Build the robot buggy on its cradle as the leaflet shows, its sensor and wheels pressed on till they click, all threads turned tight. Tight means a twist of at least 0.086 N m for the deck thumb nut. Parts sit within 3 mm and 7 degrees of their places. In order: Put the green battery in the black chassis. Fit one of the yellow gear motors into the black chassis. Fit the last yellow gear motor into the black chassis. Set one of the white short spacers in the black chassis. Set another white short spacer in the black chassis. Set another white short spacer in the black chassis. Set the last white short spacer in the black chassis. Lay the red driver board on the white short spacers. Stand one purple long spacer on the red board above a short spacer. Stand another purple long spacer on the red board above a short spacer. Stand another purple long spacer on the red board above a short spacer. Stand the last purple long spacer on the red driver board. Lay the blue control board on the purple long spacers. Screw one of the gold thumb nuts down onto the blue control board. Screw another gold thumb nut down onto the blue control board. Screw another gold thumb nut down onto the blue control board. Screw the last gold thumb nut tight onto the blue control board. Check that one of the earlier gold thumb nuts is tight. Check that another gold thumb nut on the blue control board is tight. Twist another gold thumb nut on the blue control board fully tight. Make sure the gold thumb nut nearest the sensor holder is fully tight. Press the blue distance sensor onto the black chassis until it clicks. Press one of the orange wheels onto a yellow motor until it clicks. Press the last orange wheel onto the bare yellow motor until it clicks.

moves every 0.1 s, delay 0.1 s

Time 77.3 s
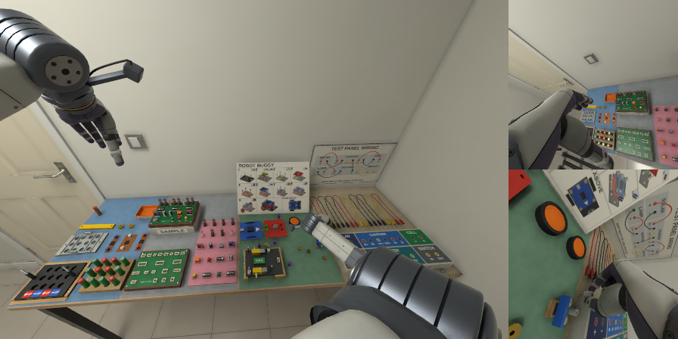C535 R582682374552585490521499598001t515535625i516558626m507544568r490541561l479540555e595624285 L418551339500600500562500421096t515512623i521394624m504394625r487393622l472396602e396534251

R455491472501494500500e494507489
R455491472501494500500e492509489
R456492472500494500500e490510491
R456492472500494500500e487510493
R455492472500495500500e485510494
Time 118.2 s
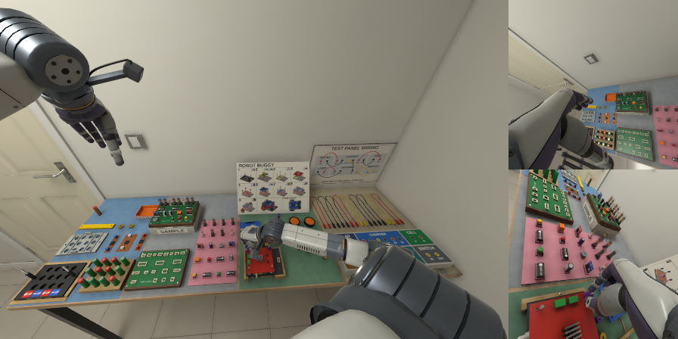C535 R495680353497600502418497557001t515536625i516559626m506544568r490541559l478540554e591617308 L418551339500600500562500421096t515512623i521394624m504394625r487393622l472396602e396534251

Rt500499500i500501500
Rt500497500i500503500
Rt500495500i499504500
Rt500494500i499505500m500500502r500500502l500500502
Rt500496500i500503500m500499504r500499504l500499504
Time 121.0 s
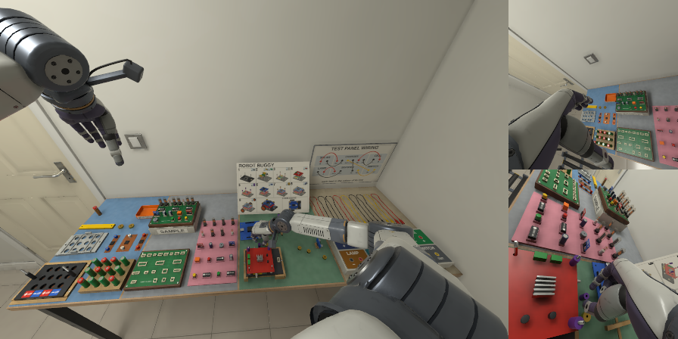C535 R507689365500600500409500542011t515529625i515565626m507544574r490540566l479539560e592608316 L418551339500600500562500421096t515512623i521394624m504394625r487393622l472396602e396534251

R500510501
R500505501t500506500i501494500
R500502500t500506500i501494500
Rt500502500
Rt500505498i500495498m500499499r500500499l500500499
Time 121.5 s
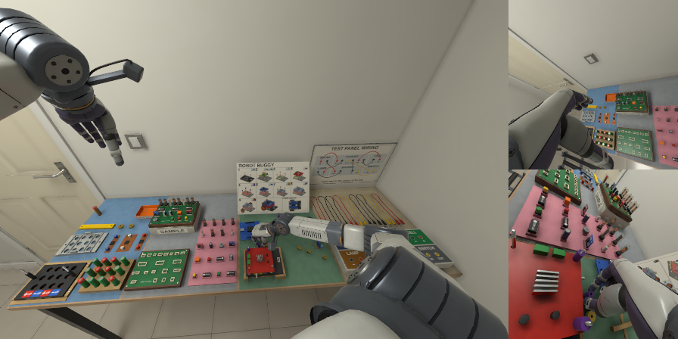C535 R507693366500600500409500542002t515535625i516559626m507544574r490540566l479539560e591609316 L418551339500600500562500421096t515512623i521394624m504394625r487393622l472396602e396534251

Rt501506497i501494497m500500497r500500497l500500498
Rt501509498i501492498l500500497
Rm500500497r500500497
Rm500500497r500500497l501501498
R500494500
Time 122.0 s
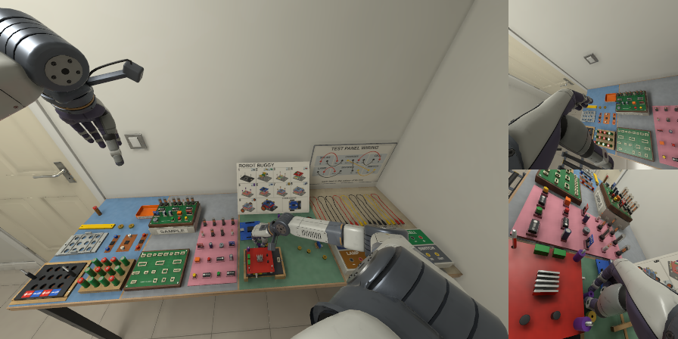C535 R507693366500600500409500542001t515535625i516558626m507544571r490540563l478539557e591609316 L418551339500600500562500421096t515512623i521394624m504394625r487393622l472396602e396534251

R500483500m500500497r500501498l500501498
R499470497
R497460489
R493460478500500501500
R489469467
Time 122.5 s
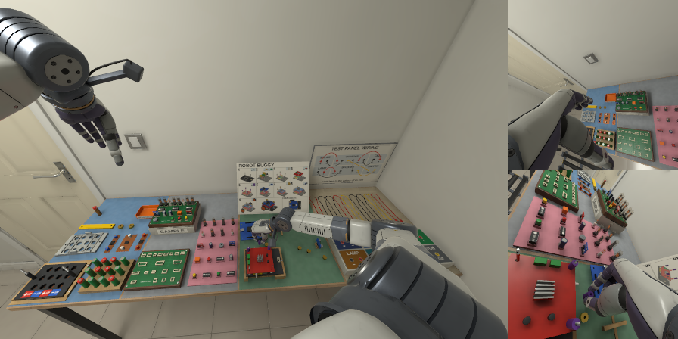C535 R507680362500600500409500542001t515535625i516558627m507544567r490541560l478540554e597602317 L418551339500600500562500421096t515512623i521394624m504394625r487393622l472396602e396534251

R486478459500500501500
R485484455500500501500
R485489456
R486492457500500502500
R488496464
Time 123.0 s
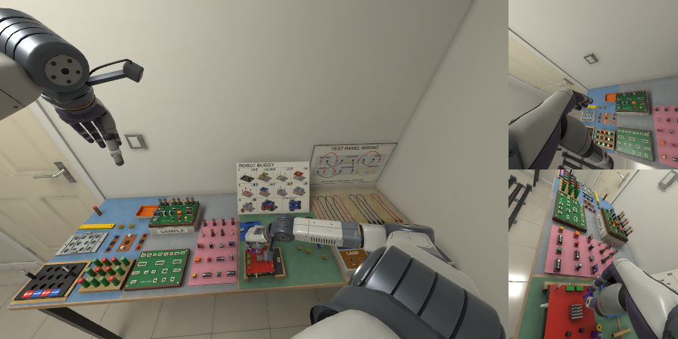C535 R500670341498600501409498542001t515535625i516558627m507544567r490541560l478540554e601605310 L418551339500600500562500421096t515512623i521394624m504394625r487393622l472396602e396534251

R492502475
R496505487
R498504495
hold
R500500500
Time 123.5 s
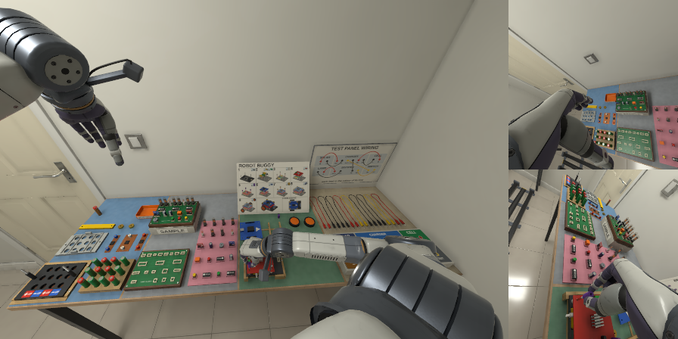C535 R497671332497600501409497542001t515535625i516558627m507544567r490541560l478540554e600608307 L418551339500600500562500421096t515512623i521394624m504394625r487393622l472396602e396534251

hold
hold
R500501501
R499502501499500501500
R499503501
R500503500
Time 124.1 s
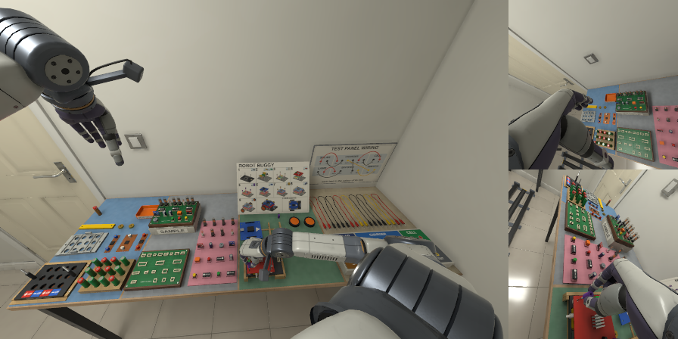C535 R497671332496600500409497542001t515535625i516558627m507544567r490541560l478540554e600608307 L418551339500600500562500421096t515512623i521394624m504394625r487393622l472396602e396534251

R500503500
R500503500
R500504500
R500505500
R500506500
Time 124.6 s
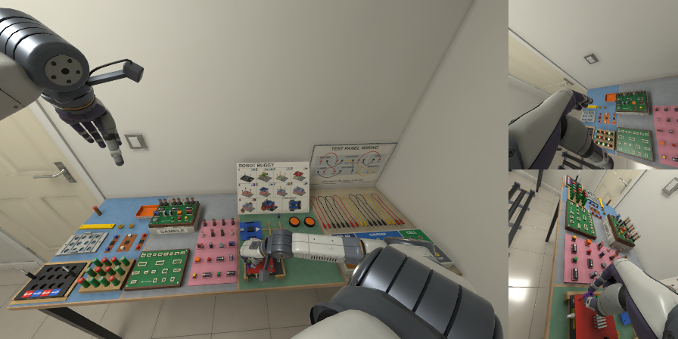C535 R497673332496600500409497542001t515535625i516558627m507544567r490541560l478540554e600609306 L418551339500600500562500421096t515512623i521394624m504394625r487393622l472396602e396534251

R500506500
R500506500
R500506500
R500506500
R500506500
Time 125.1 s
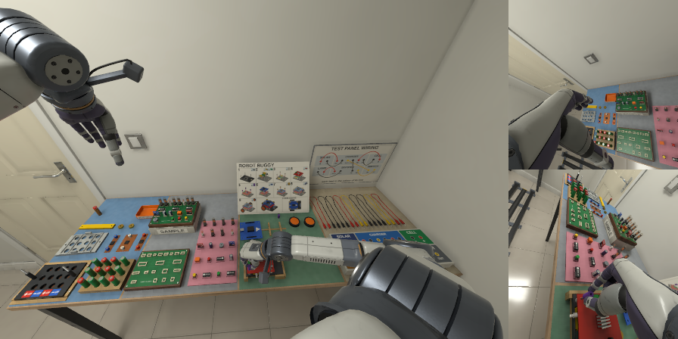C535 R497676332496600500409497542001t515535625i516558627m507544567r490541560l478540554e599611305 L418551339500600500562500421096t515512623i521394624m504394625r487393622l472396602e396534251

R500506500
R500506500
R500505500
R500504500
R500503500
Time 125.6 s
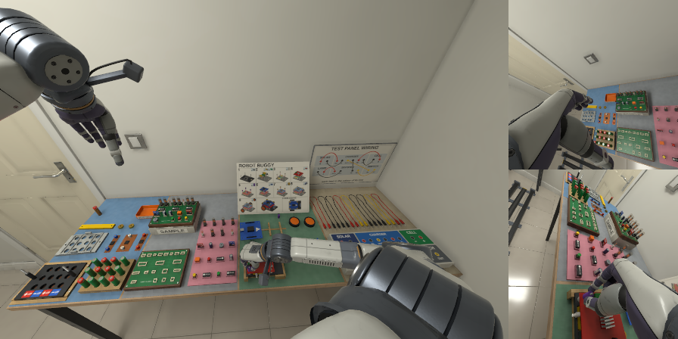C535 R497679332496600500409497542001t515535625i516558627m507544567r490541560l478540554e599612305 L418551339500600500562500421096t515512623i521394624m504394625r487393622l472396602e396534251

R500503500t501506498i501494498
Rt500502499i500498499
Rt500499500i500501500
Rt500497500i500503500
Rt500495500i499505500
Rt500493499i499508499m500500502r500500502l500500502
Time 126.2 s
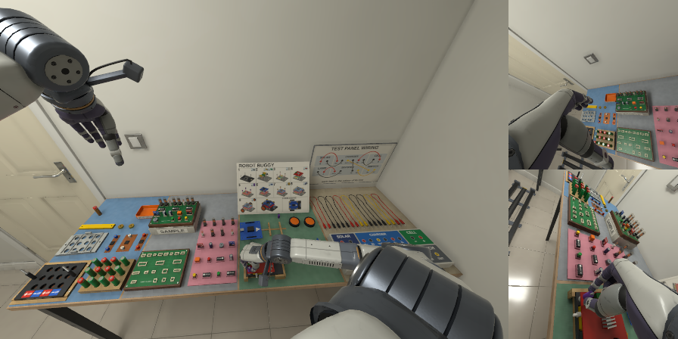C535 R497680332496600500409497542004t515533625i516560626m507544567r490541560l478540554e598612305 L418551339500600500562500421096t515512623i521394624m504394625r487393622l472396602e396534251

Rt500497499i499505499m500499504r500499503l501498503
Ri500501499l501499504
Rt500501500i500499500m500499503r500500502l501499503
Rm500500502r500500502l500500502
Rm499500502r500500502
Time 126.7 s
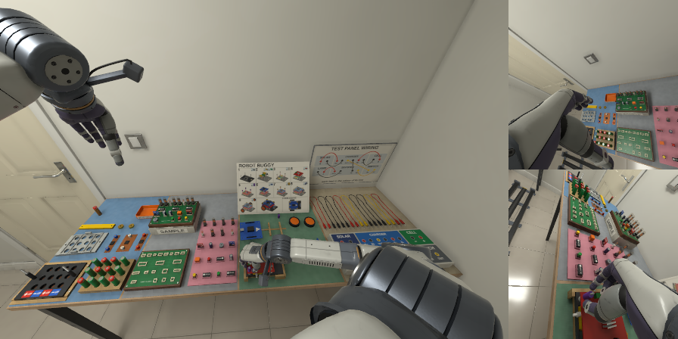C535 R497680332496600500409497542010t515529624i515565626m507543573r490540565l479539559e598612305 L418551339500600500562500421096t515512623i521394624m504394625r487393622l472396602e396534251

Ri500499500r500500502
Rm500501502
Rm500501501
R500493501
R501481502
R505475509500501500500i500501500
R511477519500503499500
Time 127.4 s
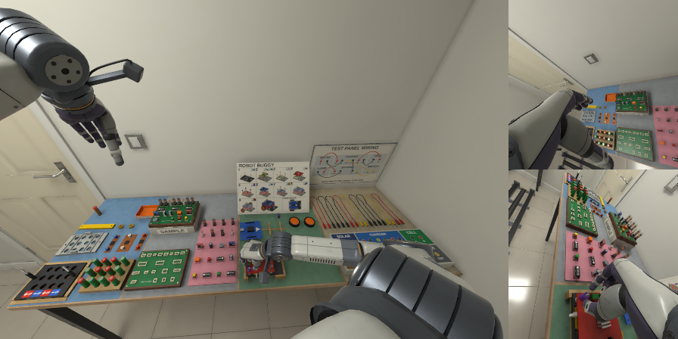C535 R497674333496600500409497542010t515529624i515564626m506544574r490540566l479539559e600609307 L418551339500600500562500421096t515512623i521394624m504394625r487393622l472396602e396534251

R517485532500505499500
R522496543500506500500
R524504548500506500500
R525507548500506499500
R525507549500506499500
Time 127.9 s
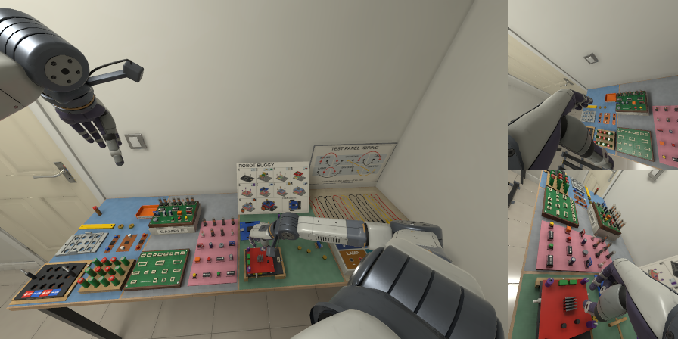C535 R508672355498600500414498551010t515529624i515565626m506544574r490540566l479539559e603598313 L418551339500600500562500421096t515512623i521394624m504394625r487393622l472396602e396534251

R525508548500506499500
R525508549500506500500
R525507548500507500500
R525507548500507499500
R525507548501506499500
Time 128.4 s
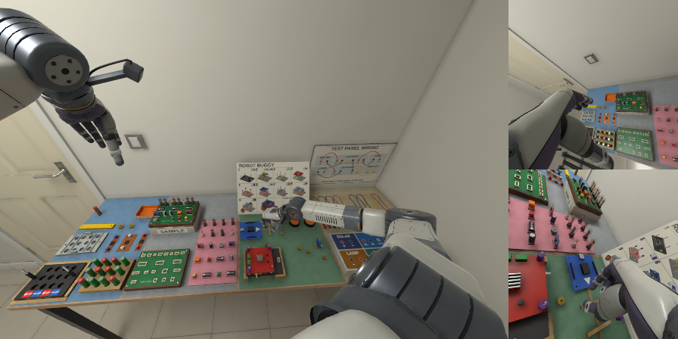C535 R520675380498600500420499561010t515529624i515565626m506544574r490540566l479539559e600596319 L418551339500600500562500421096t515512623i521394624m504394625r487393622l472396602e396534251

R525508549501506499500
R525508549500506499500
R524510547500506499500
R523513544501506500500
R518517535501505500500
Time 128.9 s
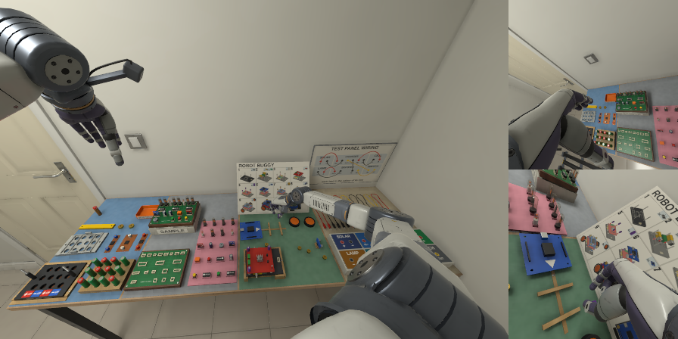C535 R533680404499600500427499569010t515529624i515565626m506544574r490540566l479539559e590602323 L418551339500600500562500421096t515512623i521394624m504394625r487393622l472396602e396534251

R511519520500503499500
R505516508
hold
R500502500
R500500500
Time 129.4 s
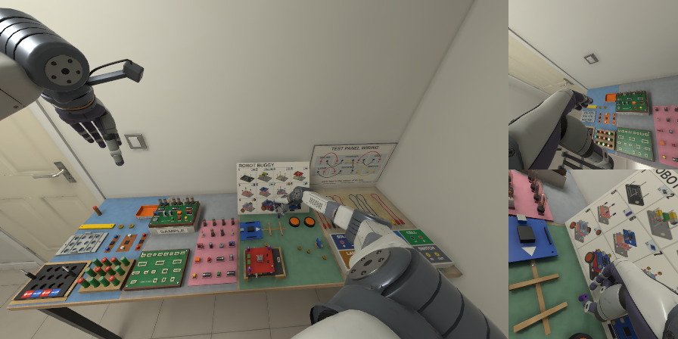C535 R536686410500600500429500570010t515529624i515565626m506544574r490540566l479539559e583607325 L418551339500600500562500421096t515512623i521394624m504394625r487393622l472396602e396534251

hold
R500501500
R500506501
R500511502501500500500
R500514502
R500514501t500505500i500494500
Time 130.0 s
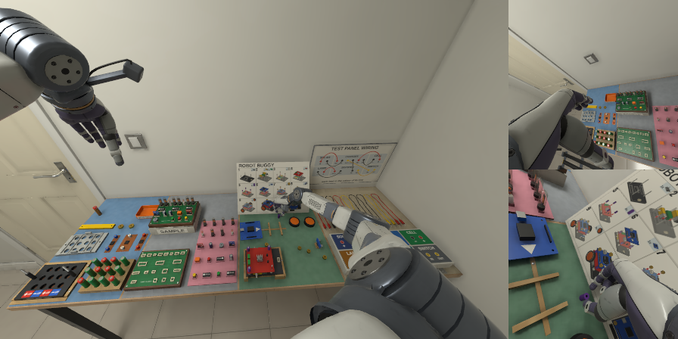C535 R536689411500600501429499570010t515529624i515565626m506544574r490540566l479539559e580609325 L418551339500600500562500421096t515512623i521394624m504394625r487393622l472396602e396534251

R500510500
R500506500t500505500i501494500
Rt500505500i501494500
Rt500502499i500497499
Rt501504498i501494497m500500498r500500498l500500498
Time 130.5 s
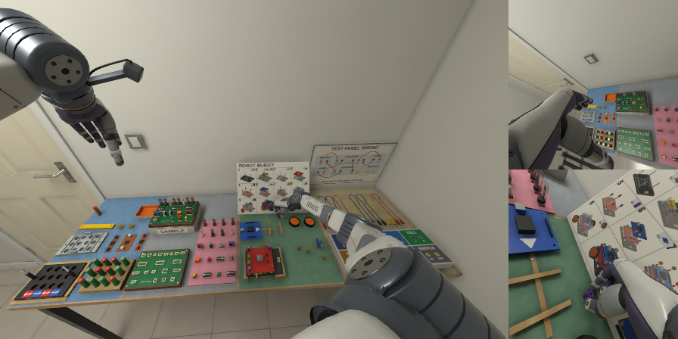C535 R536693411500600501429499570002t515534625i516559627m506544574r490540566l479539559e578610325 L418551339500600500562500421096t515512623i521394624m504394625r487393622l472396602e396534251

Rm500500497r500500497
Rt501507499i501494499m500500497r500500497l501500497
Rm500500497r500500497
Rt501507499m500500497l501501498
R500496498
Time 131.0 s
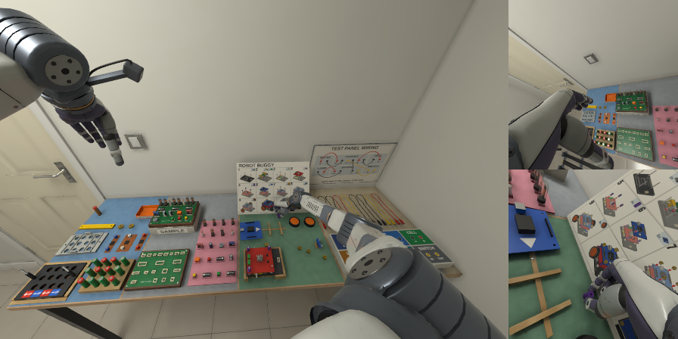C535 R536693411500600501429499570002t515534625i516558626m506544570r490540562l479539556e578610325 L418551339500600500562500421096t515512623i521394624m504394625r487393622l472396602e396534251

R499490495m500500498r500501498l500501499
R497484485500499500500
R494481469500498500500
R491481456500497500500
R489482449500497501500
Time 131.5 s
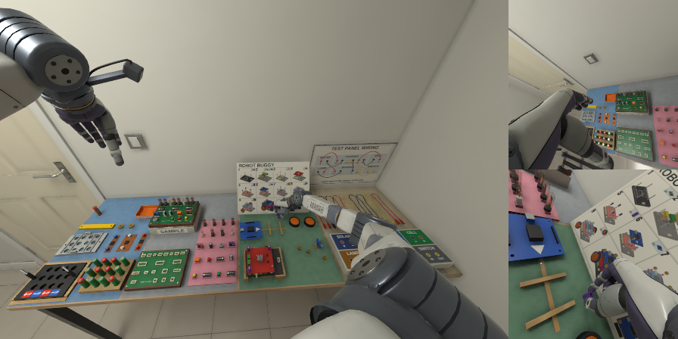C535 R534686402500600501428499569002t515534625i516558626m506544568r490541560l479540555e592603321 L418551339500600500562500421096t515512623i521394624m504394625r487393622l472396602e396534251

R487483447500496501500
R487484447500496501500
R487484448500497501500
R487483447499497501500
R488483448499497501500
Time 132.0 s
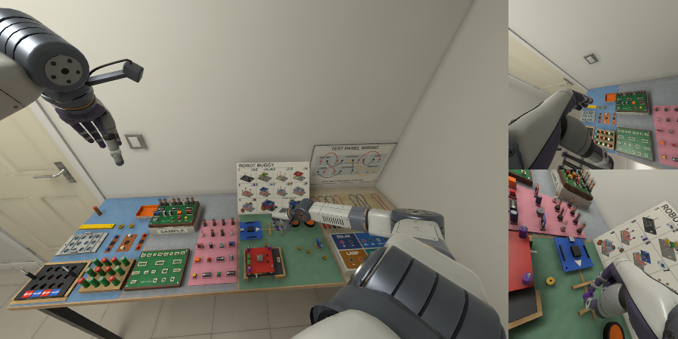C535 R528678375499600502424498565002t515534625i516558626m506544568r490541560l479540555e607591314 L418551339500600500562500421096t515512623i521394624m504394625r487393622l472396602e396534251

R488483447500497501500e517489483
R488484448500496501500e515495481
R488484448500496501500e513499479
R489487449500497500500e511502479
R490491452500497500500e508508477
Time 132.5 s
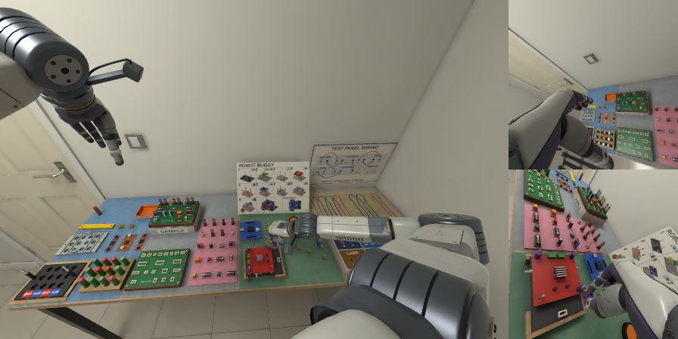C535 R522669348498600503420497560002t515534625i516558626m506544568r490541560l479540555e614588304 L418551339500600500562500421096t515512623i521394624m504394625r487393622l472396602e396534251

R491499462e504512480
R494509477e500515485
R497512490500499500500e498512492
Re499506496
R500502500
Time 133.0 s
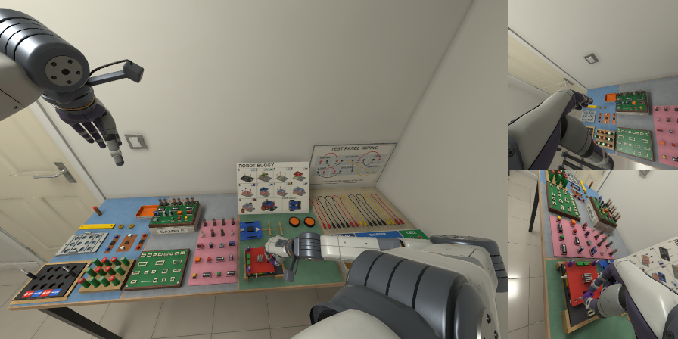C535 R519671334498600503418496557002t515534625i516558626m506544568r490541560l479540555e615594297 L418551339500600500562500421096t515512623i521394624m504394625r487393622l472396602e396534251

hold
hold
hold
R500501500499500501500
R500503500
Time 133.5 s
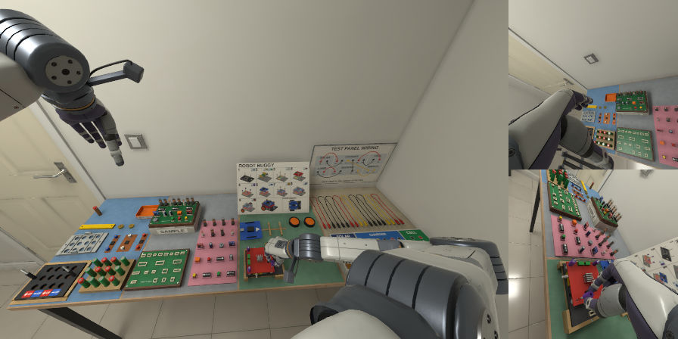C535 R519671334498600503418496557002t515534625i516558626m506544568r490541560l479540555e615594297 L418551339500600500562500421096t515512623i521394624m504394625r487393622l472396602e396534251

R500504500499499500500t503506498m500500499l500500499
R500503500
R500503500
R500503500
R499504500
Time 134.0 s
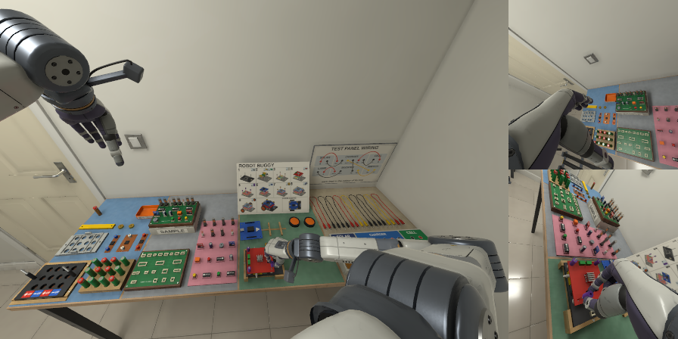C535 R520673334497600502418497557002t516534624i516558626m506544567r490541560l479540554e615595298 L418551339500600500562500421096t515512623i521394624m504394625r487393622l472396602e396534251

R500505500t500506499
R500506500
R500506500
R500506500
R500506500
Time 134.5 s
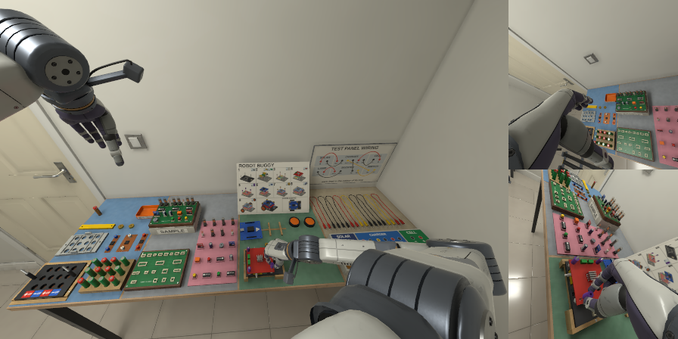C535 R519675334497600502418497557002t516534625i516558626m506544567r490541560l479540554e614597297 L418551339500600500562500421096t515512623i521394624m504394625r487393622l472396602e396534251

R500506500
R500506500
R500506500
R500506500
R500505500
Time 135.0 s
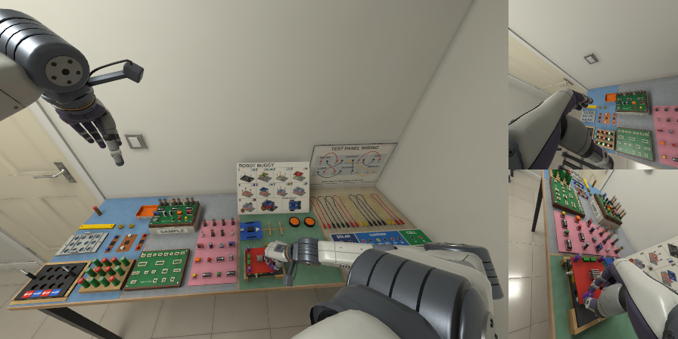C535 R519678334497600502418497557002t515534625i516558626m506544567r490541560l479540554e613599296 L418551339500600500562500421096t515512623i521394624m504394625r487393622l472396602e396534251

R500504500
R500503500
R500502500t501505499i501495499
R500501500t500502500i500498500
Rt500499500i500501500
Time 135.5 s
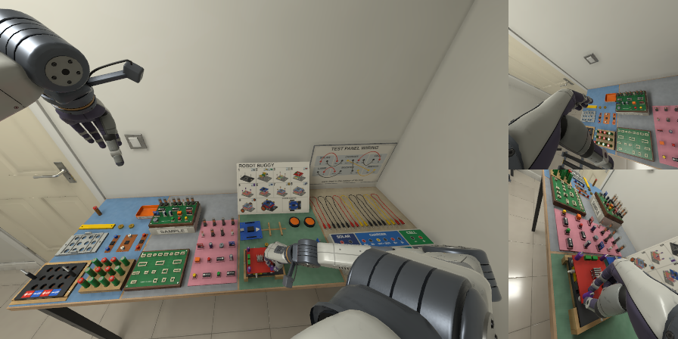C535 R519680334497600502418497557002t515534625i516558626m506544567r490541560l479540554e613600296 L418551339500600500562500421096t515512623i521394624m504394625r487393622l472396602e396534251

R500501500t500497500i499503500
Rt500495499i499505499
Rt500494499i499507499m500500502r500500502l500500502
Rt500498499i500504499r500500503l500499504
Rm500500502r500500504
